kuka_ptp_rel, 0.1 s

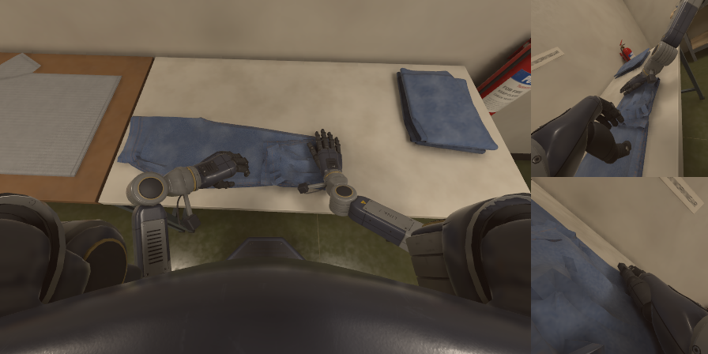R joints 89 43 -140 100 -47 -44 96, 451 -197 799, 45 0 -89, 89 0 45, 31, tips 57 103 76, 27 144 97, 4 154 102, -18 143 99, -40 123 85. L joints 4 -21 5 129 53 -78 -60, 322 79 931, 21 -30 -93, -53 76 -37, 36, tips 15 -21 124, 21 -72 125, 4 -72 125, -12 -72 121, -28 -74 109. Torso joints 621. Base. Head 0 66. Camera 91 -1 1459, 41 0 -91, 0 -100 0

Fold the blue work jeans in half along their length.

R: PTP_REL {A1 0.19, A2 -0.93, A3 -1.47, A4 1.44, A5 -0.32, A6 -2.28, A7 -0.94}
R: GRIP(30.5)
L: GRIP(35.4)
